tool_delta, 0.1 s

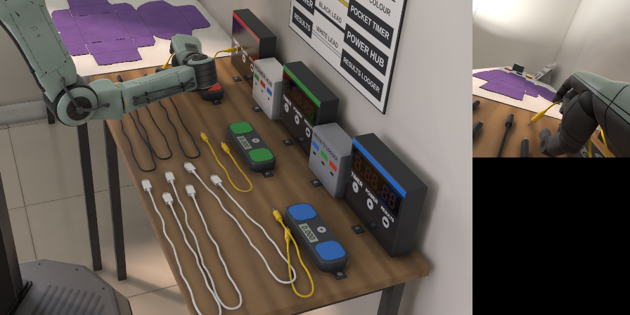R -148 879 1708, -31 76 57, -3 -61 79, 38, tips 19 17 138, 20 96 140, 8 53 90, -13 49 80. Base. Camera 1702, 2 57 82, 100 -4 0

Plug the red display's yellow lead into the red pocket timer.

R502509498501500500499t501501498i500499498m500500500r500500500 B500500500
